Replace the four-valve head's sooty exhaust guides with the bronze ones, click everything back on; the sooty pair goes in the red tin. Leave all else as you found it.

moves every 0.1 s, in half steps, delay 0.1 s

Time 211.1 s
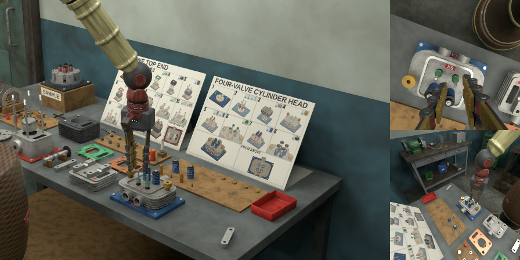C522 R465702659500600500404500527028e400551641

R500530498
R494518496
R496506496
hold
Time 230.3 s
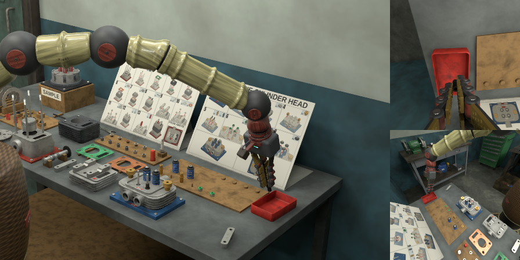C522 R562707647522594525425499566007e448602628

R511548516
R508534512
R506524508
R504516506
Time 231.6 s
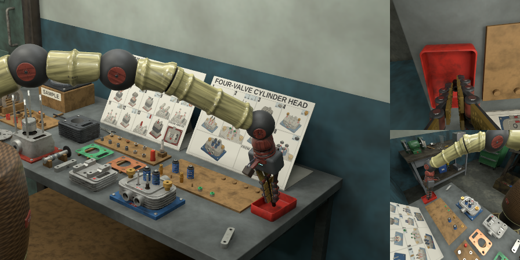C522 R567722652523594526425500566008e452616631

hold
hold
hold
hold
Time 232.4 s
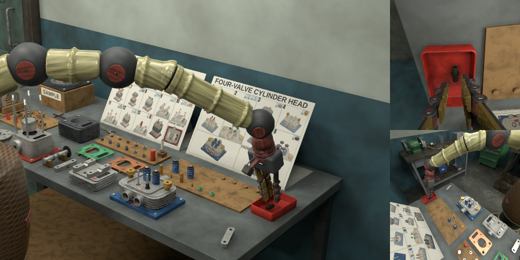C522 R566720651523594525425500566022e452615630

R462438489498500502500
R434452514496498504500
R409468541494498506500
R398480555492498508500
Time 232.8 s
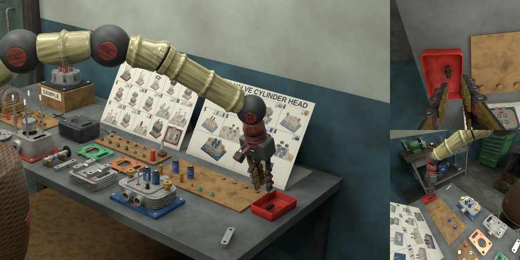C522 R557710652522595524425500566022e447600630

R400486557492498510500
R402492559492498510500
R402494559492498510500
R402494559494498508500
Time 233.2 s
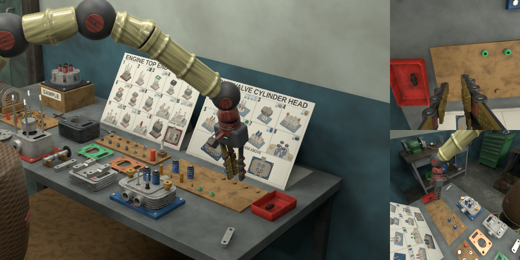C522 R537708663517597519424501565022e438585637

R402494561494498508500
R402496561492498508500
R402498561492498510500
R404500561492498508500
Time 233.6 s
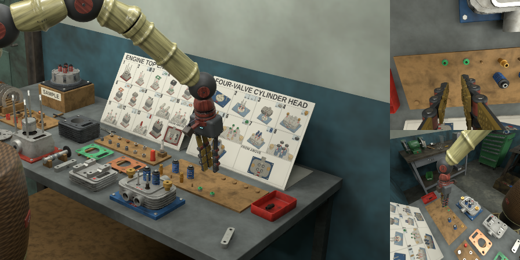C522 R518707676513598514423501564022e428575645

R404502559494498508500
R404502561494498508500
R404504561494498510500
R404508561492498510500
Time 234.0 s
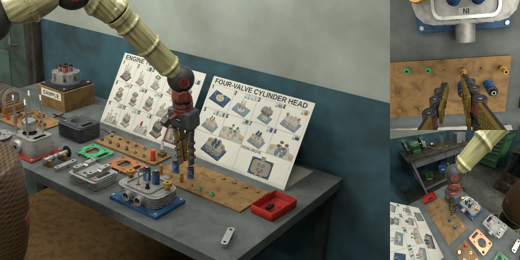C522 R499708689508599509423501563022e420569653

R410510557492498508500
R418512551492498506500
R435514542494498508500
R451520528494498508500
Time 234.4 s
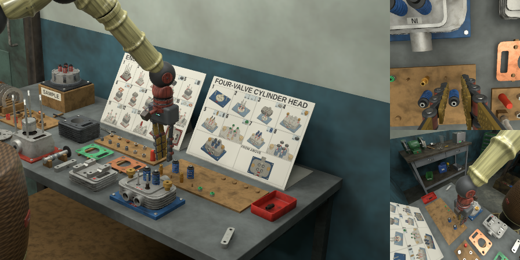C522 R482711700504600503422501562022e413566662

R471518515496500506500
R486508506498500504500
hold
hold
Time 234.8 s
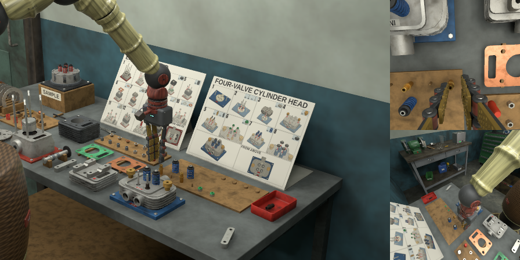C522 R477714704500600500421500562022e413568666

hold
R512502498
R522508499
R520514499
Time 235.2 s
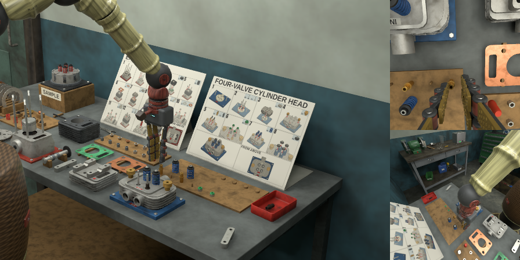C522 R478714704500600500421500562022e413569666

R508518498
R498518498
R496516498
R498510498
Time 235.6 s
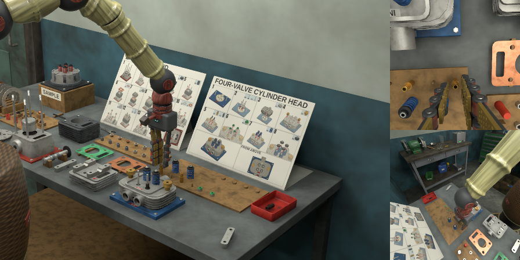C522 R480719704500600500421500562022e416572667

R498506498
hold
hold
R498496498
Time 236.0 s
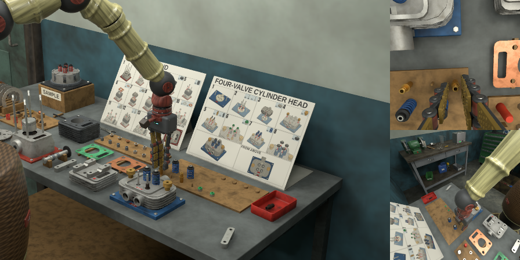C522 R480720704500600500421500562022e417574667

hold
hold
R498496498500500500478
hold
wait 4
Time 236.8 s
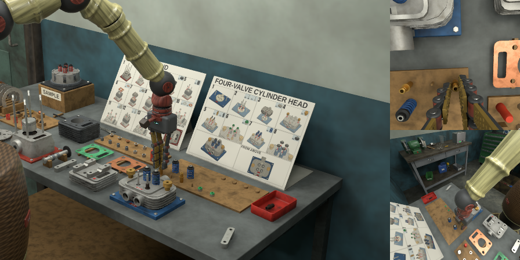C522 R480720704500600500421500562010e417574668

hold
hold
hold
hold
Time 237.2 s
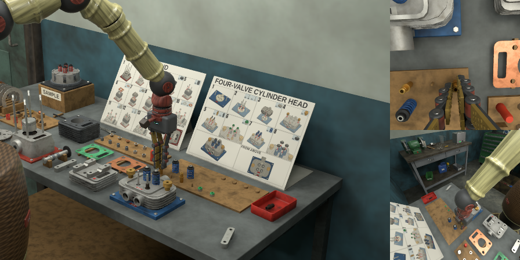C522 R480720704500600500421500562007e417574668

R498494498
R498490498
R498484498
R498476498
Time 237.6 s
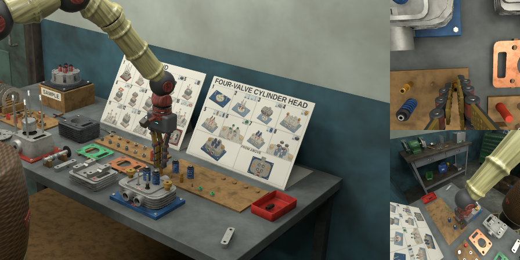C522 R480720703500600500421500562007e417573667

R498468498
R498458498
R494448490
R489442472
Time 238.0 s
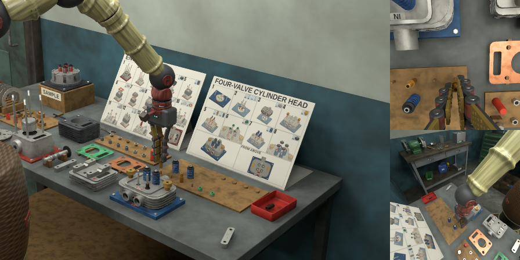C522 R480714703500600500421500562007e415570666

R484438449
R476438429
R473442417
R469446411
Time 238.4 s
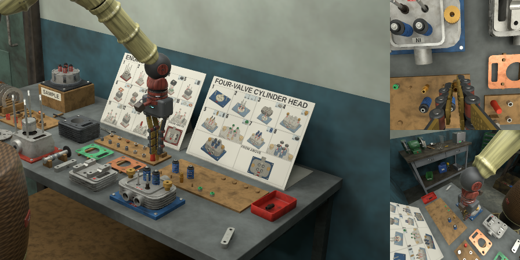C522 R477702693500600501421500562007e408561659

R469452409
R469456407
R469466409
R471474415
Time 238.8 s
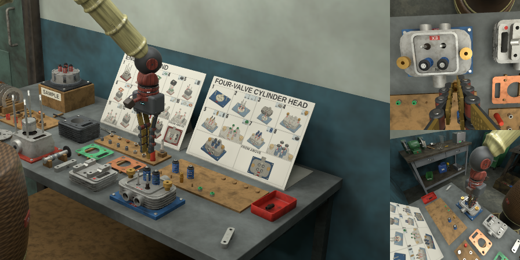C522 R471693675500600501421500562007e400551648

R476488429
R484504449
R489512470
hold
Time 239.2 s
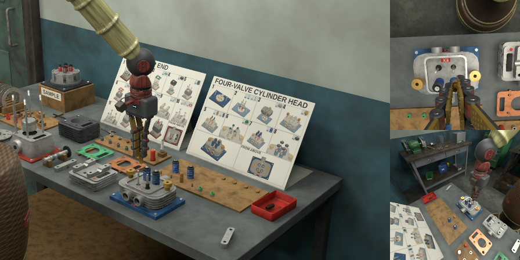C522 R467692662500600501421500562007e395547641

hold
R498496498
hold
R498498496
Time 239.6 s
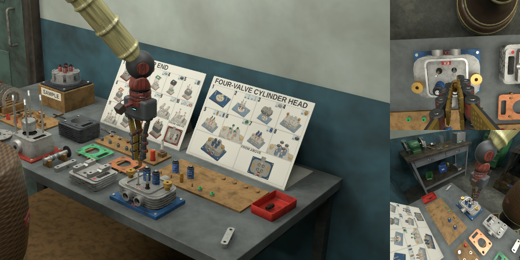C522 R466693662500600500421500562007e396547641

R492498488
R489500482
R489502484
R494504490
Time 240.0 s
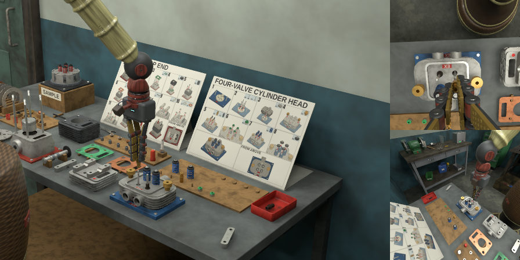C522 R465693659500600500421500562007e395547640

R498508496
R498510498
R498514500
R498514498
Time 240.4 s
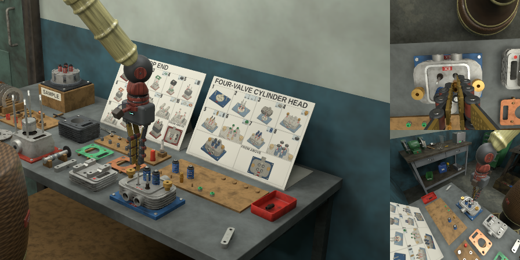C522 R465695659500600500421500562007e396548640

R498510498
hold
hold
hold
R498512498
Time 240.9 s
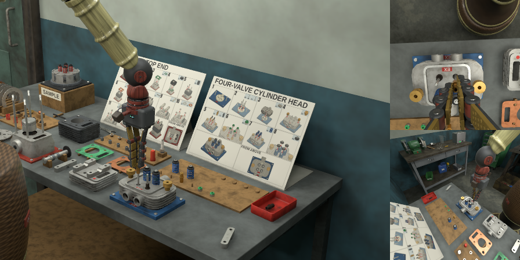C522 R465698659500600500421500562007e397549640

R498530498
R498548498
R500552498500500498500
R498546498
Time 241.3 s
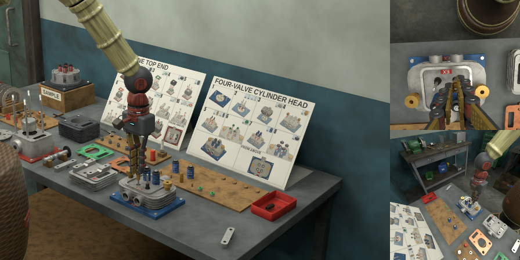C522 R465705659499600500421499562007e401552641

R498534498
R498526498
R498520498
R498514498
